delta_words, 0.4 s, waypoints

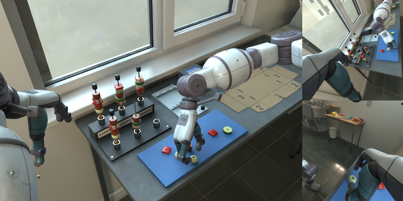R 130 737 601, 27 94 -21, -62 0 -78, 27, tips 24 25 134, 25 91 135, 9 54 93. L -256 459 445, 0 100 0, -15 0 -99, 119, tips 22 14 152, 30 -130 154, 6 -130 154. Base. Camera 1576, -2 62 78, 100 3 0

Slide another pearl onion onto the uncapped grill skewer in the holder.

R left 2 down 25 near 3 tipaway 0 close 6t500503500i500493500m500500500 L right 0 B500500500
